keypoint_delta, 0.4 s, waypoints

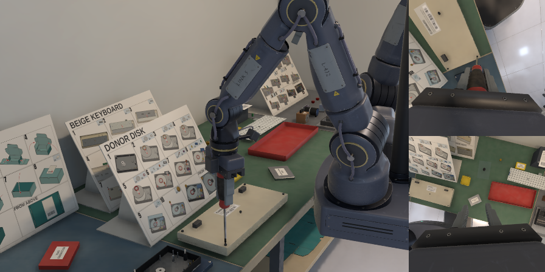R 287 290 1703, -38 92 10, 23 -1 97, 38. L 36 584 1176, 0 100 0, 48 1 -88, 29. Base. Camera 754, -1 34 94, 100 2 0

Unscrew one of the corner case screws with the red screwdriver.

R500500500 L499505501477500522524501477
